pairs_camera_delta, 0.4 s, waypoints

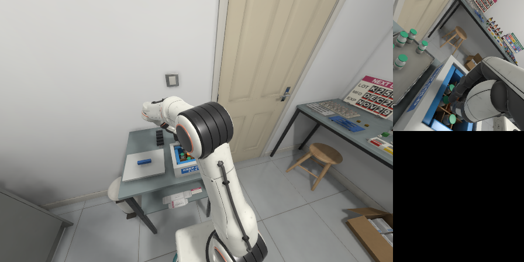R -71 94 792, 6 85 52, 97 -18 18, 0, tips 21 59 176, 34 73 178, 9 73 177, -14 59 85, -30 57 78. Base. Camera 709, 0 -76 -65

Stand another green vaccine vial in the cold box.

position x=-2 y=+10 z=+10 rotation rx=+0.1 ry=-0.1 rz=+0.1 thumb thumb_x=+0 thumb_y=+4 thumb_z=-1 index index_x=-1 index_y=-1 index_z=-1 middle middle_x=+0 middle_y=-1 middle_z=-1 ring ring_x=+0 ring_y=+0 ring_z=+0 little little_x=+1 little_y=+0 little_z=+0
